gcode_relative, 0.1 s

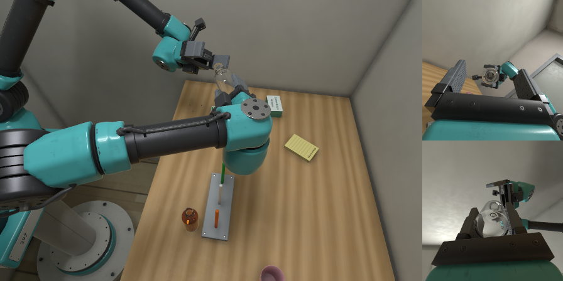R 755 117 363, -15 99 -6, -65 -14 -75, 48. L 708 222 382, 75 -54 39, -64 -42 64, 94. Camera 726 -351 780, -2 60 -80, 100 4 1

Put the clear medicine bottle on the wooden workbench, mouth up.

T1 G91 G1 X0.0 Y0.0 Z0.0 A0.2 B0.0 C0.0 S37.7
T2 G91 G1 X6.6 Y-15.6 Z-2.9 A-0.3 B0.0 C0.0 S94.0
